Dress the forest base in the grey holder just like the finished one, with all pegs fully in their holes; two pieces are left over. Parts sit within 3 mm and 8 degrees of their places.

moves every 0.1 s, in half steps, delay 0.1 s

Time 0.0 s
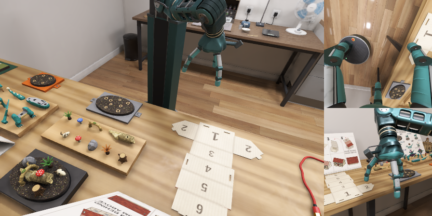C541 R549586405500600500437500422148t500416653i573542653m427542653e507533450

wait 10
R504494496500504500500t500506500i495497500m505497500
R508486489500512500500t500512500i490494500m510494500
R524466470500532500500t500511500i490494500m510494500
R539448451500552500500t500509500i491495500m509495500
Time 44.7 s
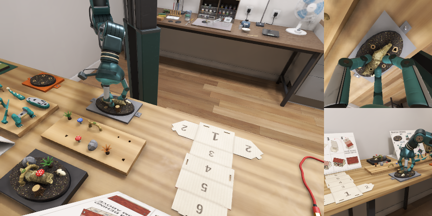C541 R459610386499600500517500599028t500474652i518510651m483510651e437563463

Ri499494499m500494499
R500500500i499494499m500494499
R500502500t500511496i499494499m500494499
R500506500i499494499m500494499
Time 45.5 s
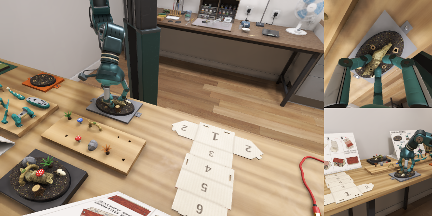C541 R459611386500600500517500599028t500474652i518511651m483510651e436563463

Rt500499500i501501500m499501500
Rt500499500i502501500m498501501
Rt500498499i503502500m497502500
Rm496502500
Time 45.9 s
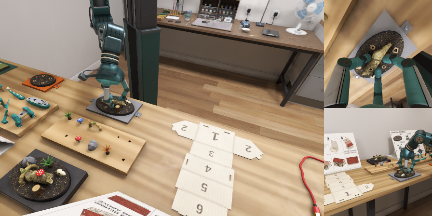C541 R459611386500600500517500599031t500471653i519511651m482510650e436563463

Rm497502500
hold
Rt500501501i503502501m497502501
Rm497502501
Ri503502501m497502501
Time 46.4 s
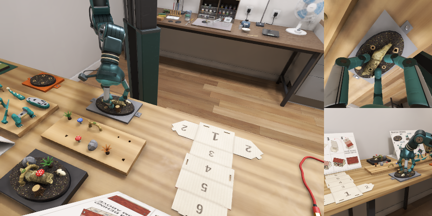C541 R459611386500600500517500599037t500470652i522513651m478513651e436563463

Rm498501501
hold
R500492500
R500482500
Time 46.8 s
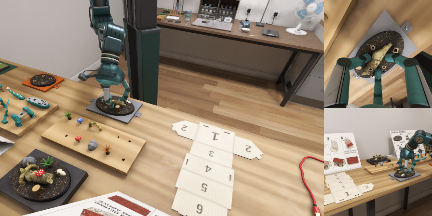C541 R459611386500600500517500599041t500471653i525514652m475514652e436563463

R500468500
R499458496
R494456483500506500500
R487462465500514500500t500503500i499499501m502499501
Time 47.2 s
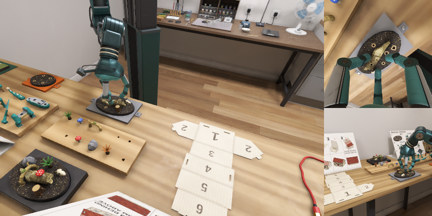C541 R459604385500600499517501599041t500471653i525514652m475515652e437563461

R475478437500524500500t500506500i497498501m504498501
R466492411500530500500i496498500m504498500
R460498389500536500500t500505500i495497500m505497500
R455500378500538500500t500502499i498499499m503499499
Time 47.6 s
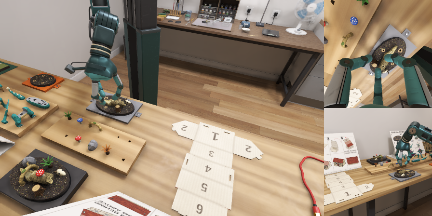C541 R454600373500600500532500595034t500476653i523513653m478513653e440561450

R455500378500538500500t500506498i492496497m508495497
R456500385500534500500t500501500i498499500m502499500
R465500404499528501500t500503499i496498499m504498498
R474502427499520501500t500507497i492495496m508495496
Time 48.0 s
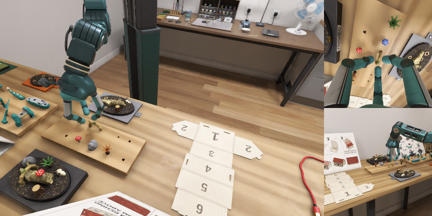C541 R445600348500600501556499583022t500481651i517510651m484510651e442551426

R484504456497512500500t500499501i501500501m499501501
R493504479497506500500
hold
hold
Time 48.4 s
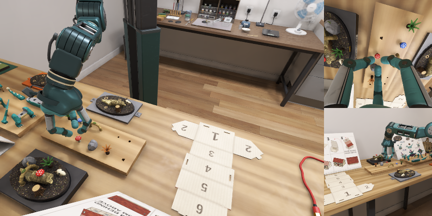C541 R441601337500600500564500577020t500481652i516509651m484509652e442544416

hold
hold
hold
R500508500
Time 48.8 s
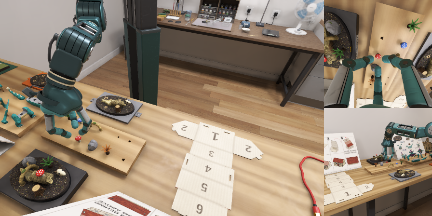C541 R441601337500600500564500576024t500480653i518510652m482510652e442544416

R499518501
R499528501
R499534501
R500530500
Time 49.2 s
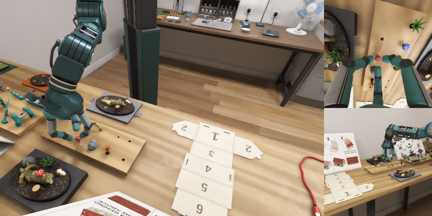C541 R441605337500600500564500577024t500480653i518510652m482510653e442544416

R500522500
R500512500
hold
hold
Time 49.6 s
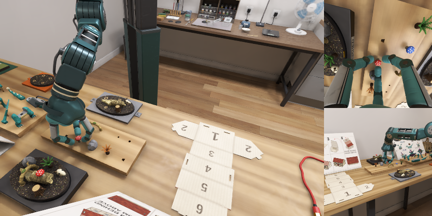C541 R441609337500600500564500576024t500480653i518510652m482510653e442544415

Rt500503500i498499500m503499500
Rt500506500i496498500m504497500
Ri496497500
Rt500506500i495497500m505497500
Rt500501500i495497500m501500500
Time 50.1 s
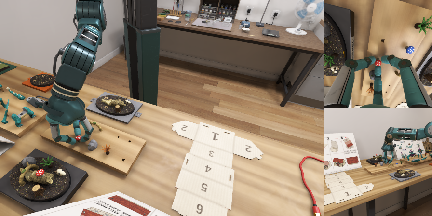C541 R441609337500600500564500577017t500484653i515509653m485508653e442544415

Rt500502499i499499499m502499499
Rt500505497i495497497m506497497
hold
Ri496498498
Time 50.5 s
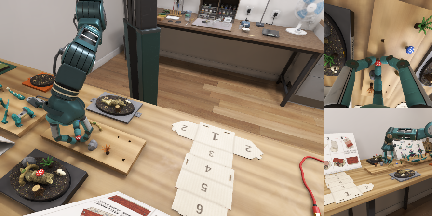C541 R441609337500600500564500577014t500485653i513508653m486508653e442544415

hold
hold
R500498500t500504499
R500494500
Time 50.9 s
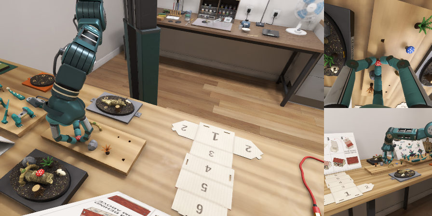C541 R441609337500600500564500577014t500486652i513508652m486508653e442544415

R500490500
R500488500
R500484500i496498498
R500478503t500505498i495498498m506496497
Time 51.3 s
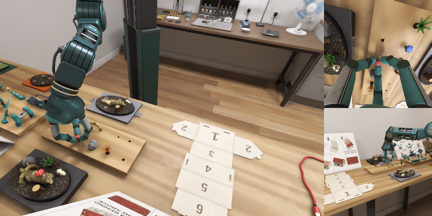C541 R441607337500600500564500576014t500486653i513508652m486508653e442544416

R504468513
R513460527500502500500
R528460552
R539466577503502500500i495497497
